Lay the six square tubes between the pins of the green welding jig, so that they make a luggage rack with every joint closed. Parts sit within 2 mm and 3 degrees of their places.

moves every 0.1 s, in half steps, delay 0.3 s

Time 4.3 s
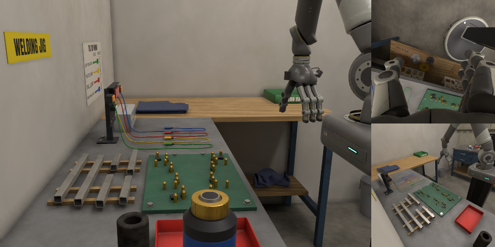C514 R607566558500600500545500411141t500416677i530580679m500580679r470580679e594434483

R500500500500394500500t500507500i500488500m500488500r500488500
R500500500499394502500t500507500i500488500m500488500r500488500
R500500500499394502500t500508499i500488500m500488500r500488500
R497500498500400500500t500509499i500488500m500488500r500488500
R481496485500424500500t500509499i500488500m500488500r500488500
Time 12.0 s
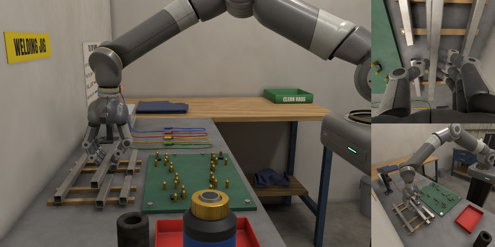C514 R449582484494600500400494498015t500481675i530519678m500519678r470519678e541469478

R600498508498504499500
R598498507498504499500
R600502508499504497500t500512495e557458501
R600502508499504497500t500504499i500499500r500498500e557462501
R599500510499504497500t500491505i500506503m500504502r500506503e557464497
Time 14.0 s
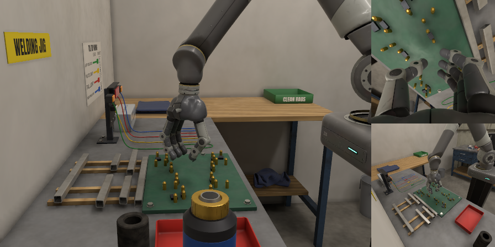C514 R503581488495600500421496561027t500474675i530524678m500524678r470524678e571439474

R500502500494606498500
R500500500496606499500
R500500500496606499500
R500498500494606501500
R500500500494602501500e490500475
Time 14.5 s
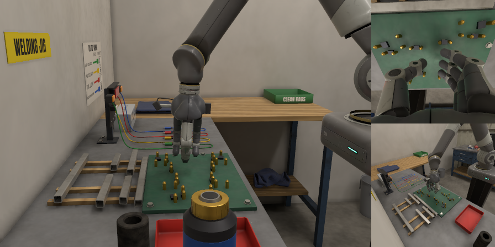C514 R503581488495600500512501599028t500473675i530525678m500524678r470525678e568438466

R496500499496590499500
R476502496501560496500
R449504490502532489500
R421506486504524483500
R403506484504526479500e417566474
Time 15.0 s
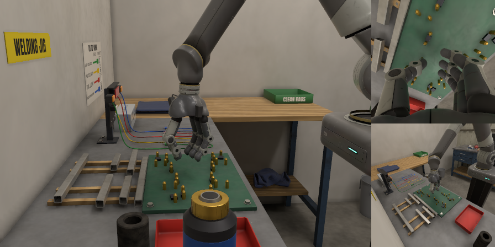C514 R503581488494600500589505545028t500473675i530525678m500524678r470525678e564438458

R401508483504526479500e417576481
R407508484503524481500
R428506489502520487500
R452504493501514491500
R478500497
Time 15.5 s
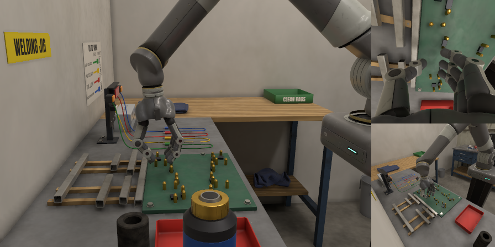C514 R481582484511599502598489517028t500473675i530525678m500525678r470525678e545453451

R494500498
R500500500499500502500
hold
hold
hold
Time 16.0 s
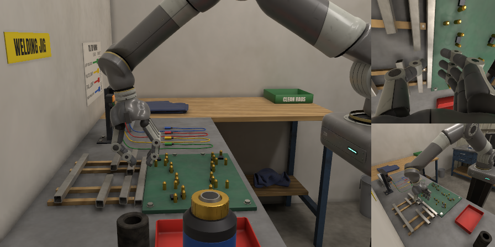C514 R470583482519598502598481506028t500473675i530525678m500525678r470525678e536465450

R500524500
R500548500
R500552500
R500540500
R500526500
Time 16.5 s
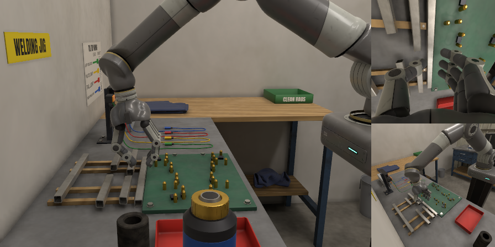C514 R470585482519598501598481506028t500473675i530525678m500525678r470525678e535466450

R500516500
R500508500
hold
hold
R503502499t500507500i500493500m500493500r500493500
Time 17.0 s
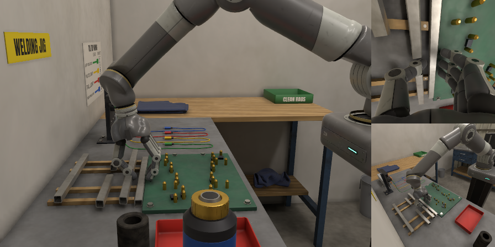C514 R470595482519598501598481506028t500473675i530525678m500525678r470525678e532471451

R503504499t500501500i500500501m500500501r500500501
Rt500508498i500497499m500497499r500496499
Rt500515495i500492498m500492498r500492498
Rt500520492i500489496m500488496r500489496
Ri500491497m500491497r500491497
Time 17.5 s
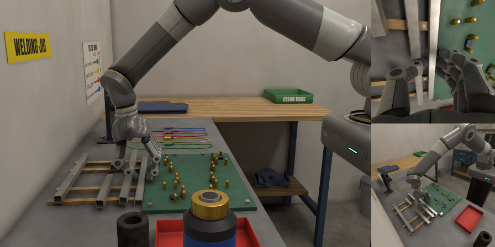C514 R470595482519598501598481506023t500476675i530522678m500522678r470522678e532471450

Rt500515494i500492498m500491498r500491498
hold
R503500499
R503494499t500515494i500492498
R503486499
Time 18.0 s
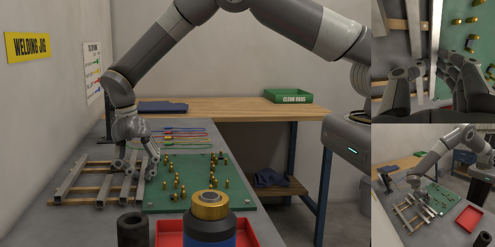C514 R470595482519598501598481506012t500483673i530518676m500518676r470518676e532471450

R502476501
R503470499t500509497
R500468500t500503500i500499500m500498500r500499500
R500480500t500503500i500499500m500496500r500499500
Rt500490505i500504503m500502502r500505503
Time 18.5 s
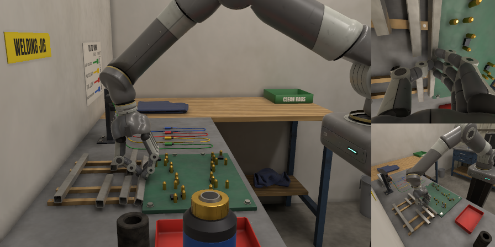C514 R470592482519598501598481506000t500492670i530511675m500512675r470511675e533469450

R500500500t500494503i500504502m500502501r500504502
Rt500492504i500504502m500502501r500504502
R498494513499500504500t500487502i500511501m500510501r500511501
R493484536499500509500t500479502i500518501m500517501r500518501
R489480564499500516500t500476501i500522501m500522501r500522501
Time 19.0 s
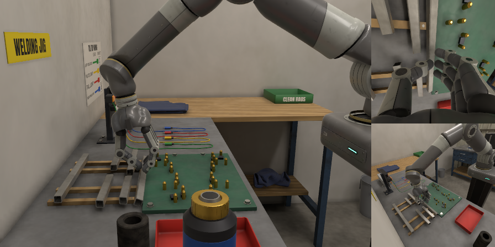C514 R470588482519598501598481506002t500488674i530513677m500513677r470513677e534467450

R483484587499500523500t500480500i500518500m500518500r500518500
R480490599498500528500
R481496602498500528500
R480500604498500528500
R480500604498500528500m500501500
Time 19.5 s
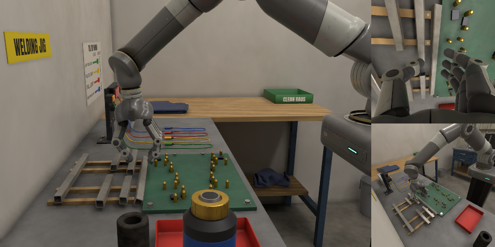C514 R467585495507600501600493506049t500463676i530536678m500535679r470536678e537464457

R481504598498500528500e526510577
R482506589498500525500e525514574
R486508572498500521500e519516558
R490508548499500516500e514512540
R494506527501502510500e511506524
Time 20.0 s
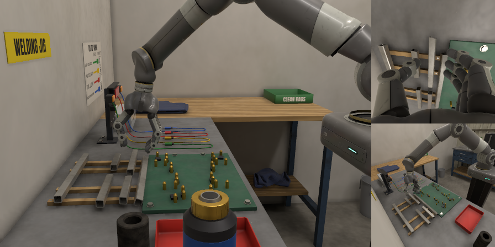C514 R461584523482598499598518506060t500457676i530540678m500540678r470540678e543465475

hold
hold
hold
hold
R499520497
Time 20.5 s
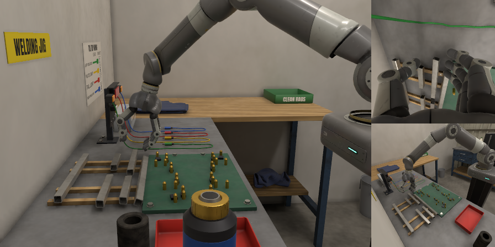C514 R459586535471596498596529506060t500457676i530540678m500540678r470540678e546468485

R499536494
R499530487
R500510481
R502498472
R503498466
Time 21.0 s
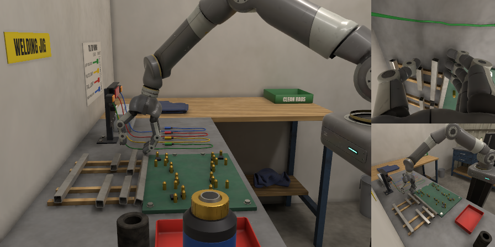C514 R459590535471596498596529506060t500457676i530540678m500540678r470540678e545470486

R503500459
R503500452
R502500442
R504502436
R504500436r500501501
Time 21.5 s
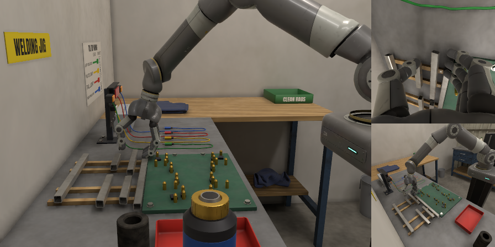C514 R459591527471596498595529506060t500457676i530540678m500540678r470540678e545467482

R506500437
R504500436
R504502436
R504500436r500501500e503484473
R504500436
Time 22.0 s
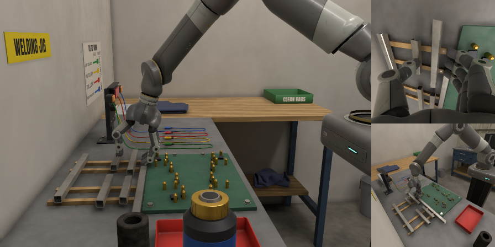C514 R460591510471596499595529506060t500457676i530540678m500540678r470541678e545461473

R504500436
R504500436
R504500436
R503500437
R503500445
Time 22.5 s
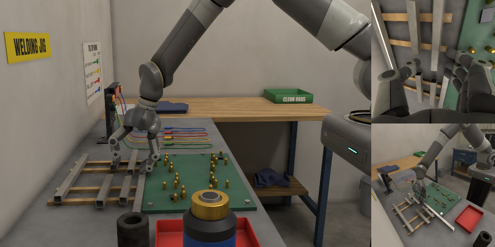C514 R461591492471596499595529506060t500457676i530540678m500540678r470541678e545456464

R502500453
R503500466r500500499
R503500478
R500500488
hold
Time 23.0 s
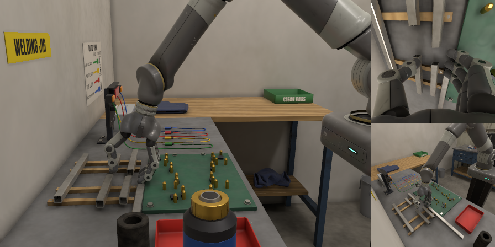C514 R462591476471596499595529506060t500457676i530540678m500540678r470541678e546453454

hold
R499496504t500504500i500496500m500495500r500497501
R499490509t500512500i500488500m500488500r500489501
R499472509501500496500t500512500i500488500m500488500r500489500
R500460500500500493500t500512500i500488500m500489500r500488500
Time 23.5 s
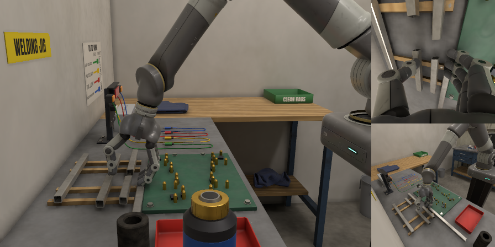C514 R462591473471596498595529506060t500457676i530540678m500540678r470541677e546452452

R504466476500500488500t500503499i500498499m500498499r500498499
R509482453501500484500t500510498i500495499m500494499r500495499
R515492426501500484500t500502500i500499500m500499500r500499500e500498450
R520496408501500484500t500508498i500495499m500495499r500495499e501496443
R522496402502500482500t500500501i500499501m500499501r500498501e500500438
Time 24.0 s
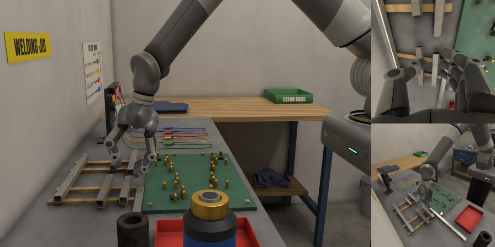C514 R463584471477597498597523506033t500470676i530527678m500527678r470528678e548450448

R520500401502500482500t500504499i500499500m500498500r500499500
R522502402501500484500t500509498i500496499m500495499r500496499
R523502403501500484500t500498501i500500501m500501500r500499500
R521504411501500484500i500501501
R516508422500500486500
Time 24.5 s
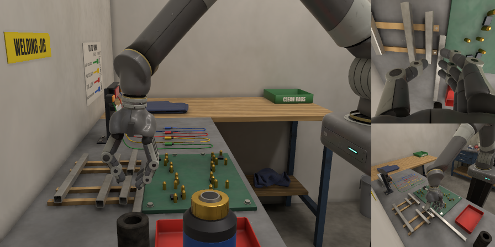C514 R469583445493600500600507506023t500476675i530524678m500523678r470525678e548450433

R511508443499500490500
R509506465499500494500
R504502483499500497500
R501500496
hold
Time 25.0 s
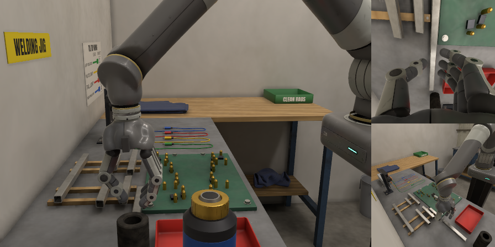C514 R474584425504600500600496506026t500474676i530524678m500524678r470524678e547453420

hold
R502526501
R500550500
R500552500e476526503
R499538502
R501526503
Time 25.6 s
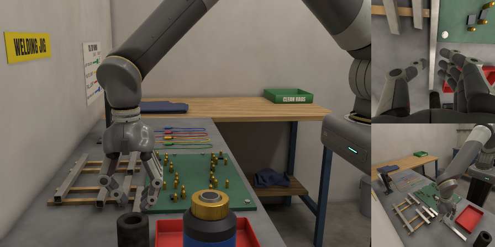C514 R474587423505600500600495506027t500474676i530524678m500524678r470524678e546454419

R501518498
hold
hold
Rt500503500i500495500m500496500r500497500
Rt500504500m500495500r500496500
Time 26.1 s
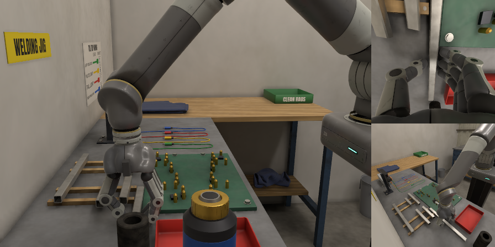C514 R474597423505600500600495506026t500474676i530524678m500524678r470524678e542459419

Rt500504500i500494500r500496500
Rt500504500i500495500m500495500r500496500
Rt500504500i500500499m500495500r500496500
Rt500501500i500498499m500500499r500501500
Rt500507497i500495498m500497498r500498499
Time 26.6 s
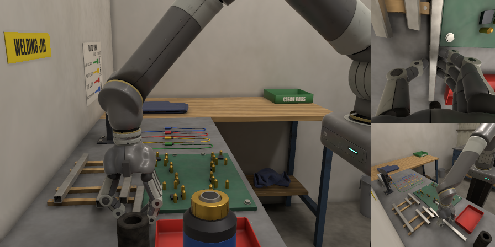C514 R474597423505600500600495506020t500477676i530520678m500520678r470520678e542459419

Rt500515494i500490497m500493497r500493497
Rt500519491i500488496m500490496r500490496
R502502501t500519492m500490497r500491497
R500500500
R500494500
R500484500
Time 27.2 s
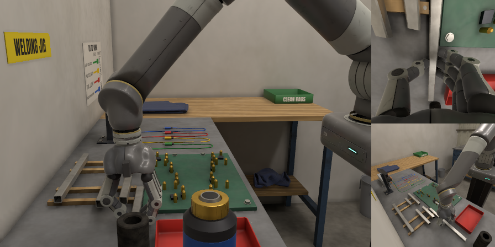C514 R474597423505600500600495506015t500480675i530517678m500518677r470518677e542459419

R500468500r500491497
R500458500
R500450500500502500500
R502448504
R516462520500504500500
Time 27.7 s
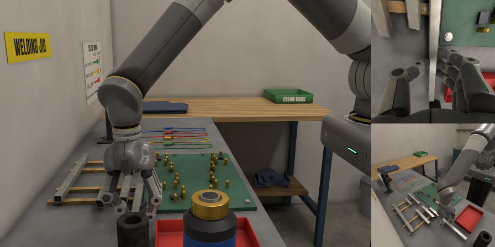C514 R474594423505600500600495506014t500480675i530517678m500518678r470518677e543458419

R532478538501504498500
R546484557501504498500
R559484570500504500500
R566488575500504500500
R566494575498504499500e530468541
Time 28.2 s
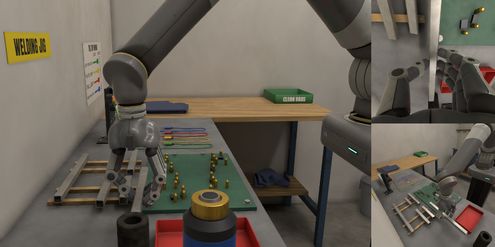C514 R478583428505600500600495503014t500480675i530517678m500518678r470518677e550451421

R566498575499504497500e527472542
R565498576501504498500
R566498575500506500500
R564498573500506500500
R565498576501504498500
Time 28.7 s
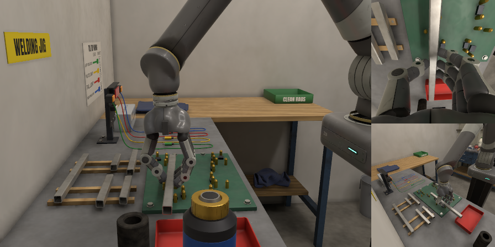C514 R495581448505600500600495499014t500480675i530517678m500518678r470518677e558441431

R565498576501504498500
R564502573501504498500
R564506573501504498500
R560508568500504500500
R553510561500504500500
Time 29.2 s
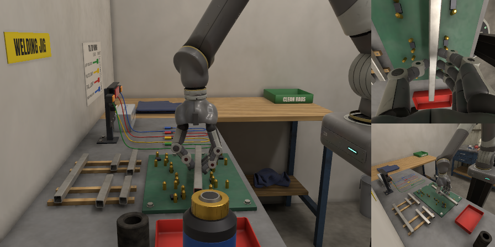C514 R513581469505600499600495495014t500480675i530517678m500518678r470518677e566436440

R538508544
R523506527501502498500
R509502511
R503500502
hold
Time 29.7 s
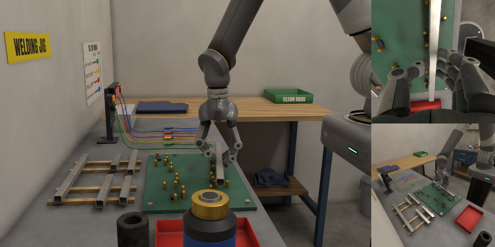C514 R528584486505600499600495491014t500480675i530517678m500518678r470518677e569434449

hold
R500506500502502501500
R501516498
R501522498
R500522500
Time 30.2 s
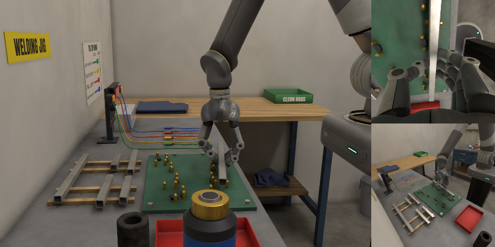C514 R530585488505600500599495490014t500480675i530517678m500518678r470518677e568435450

R500522500
R500520500e487510513
R500512500e495506511
hold
hold
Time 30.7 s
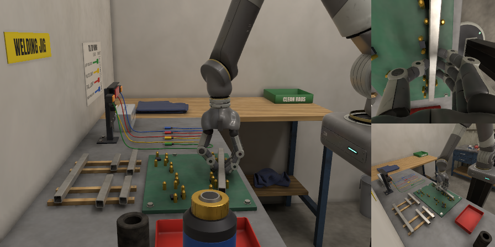C514 R530591487505600500599495490014t500480675i530517678m500518678r470518677e564438451

hold
Rt500509497i500494498m500495498r500495498
Rt500499500i500499500m500499500r500499500
R500500500t500499500i500502500m500502500r500502500
R500496500t500498500i500503500m500503500r500503500
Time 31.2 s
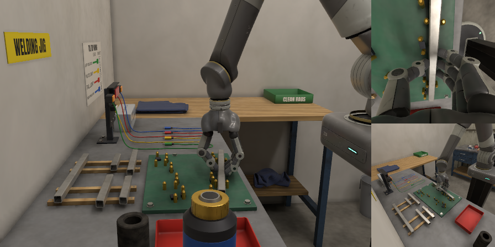C514 R530592487505600500599495490014t500480675i530517678m500518678r470518677e563438452

R500488500
R502476501
R500458500
R500446500500496500500i500503500m500502500r500501500
R500464500498474499500t500499500
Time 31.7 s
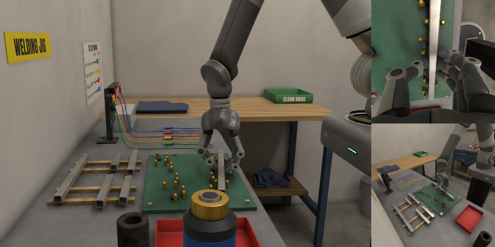C514 R530590487505600500599495490020t500477675i530520678m500520678r470521677e564438452

R500490500498446499500r500502500
R499502502496420499500t500498500
R500500500496402499500
R500498500494394501500
R500500500493394500500
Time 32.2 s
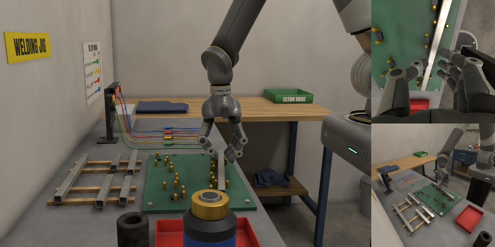C514 R530582487505600500598495519023t500476675i530523678m500522678r470522677e572433450

R500500500496394499500
R498500499496400499500e514498526
R482496498497430501500
R462494499499462502500
R442494498500472500500
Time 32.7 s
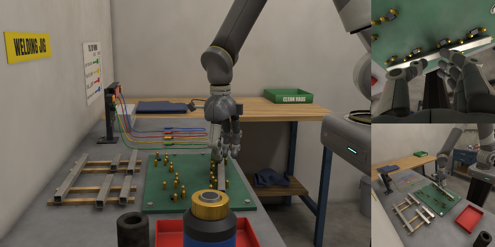C514 R530582487505600501535498594024t500475675i530523678m500522678r470523677e575432456

R428494496503468499500
R423494497502464501500
R421494496502464501500
R423496497503464502500
R423498497502462504500
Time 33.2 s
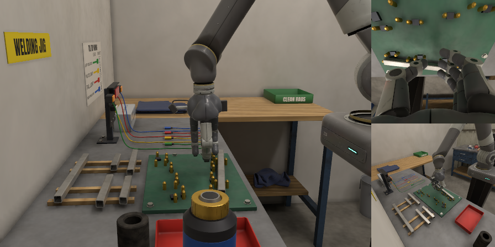C514 R516580487504600503495498600024t500475675i530523678m500522678r470523677e571435459

R423500497501462503500
R423500497502464504500
R424500495502464504500
R424500495502464504500
R423500497501464503500
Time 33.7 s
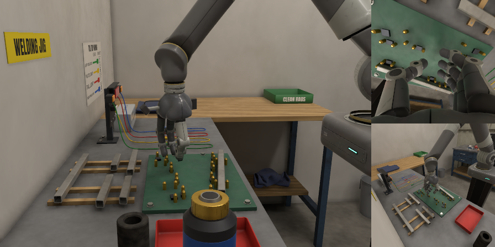C514 R494580486502600505460496591024t500475675i530523678m500522678r470523677e561441461

R423500497501464503500
R425500498502464504500
R424500495502462504500
R423500497501462503500e470540521
R423500497499464504500
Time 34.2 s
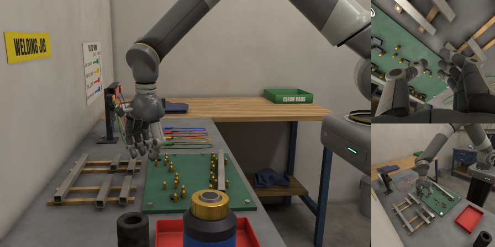C514 R472580485498600506431494572024t500475675i530523678m500522678r470523677e552450464

R423500500499464504500
R423500497499464504500
R423502497501464506500
R425504498499464504500
R425506498499464504500
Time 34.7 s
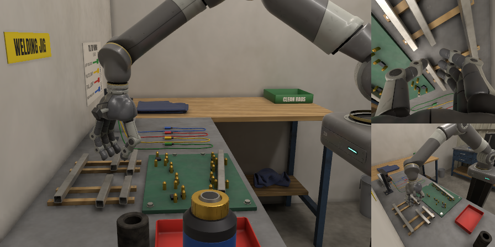C514 R451580484493600505410492542024t500475675i530523678m500522678r470523677e542462468

R423508497499464504500
R427508498499466504500
R436508499501470503500
R455506499501478503500
R472504498501486503500
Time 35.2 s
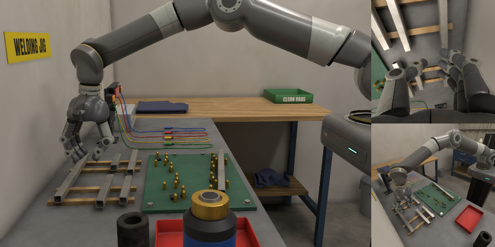C514 R429581484489599501401489509024t500475675i530523678m500522678r470523677e531481470

R486500500
hold
hold
hold
R500534500
